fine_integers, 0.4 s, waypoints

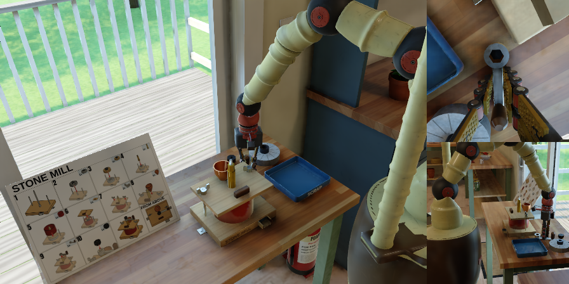R 518 338 22, -3 1 -100, 15 99 0, 17. Camera -508 666 892, 81 -16 -56, -23 -97 -5
51819,33844,2158,-2381,-31067,-61,1724

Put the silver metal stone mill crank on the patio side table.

51824,33809,1953,-2384,-31091,-49,3641
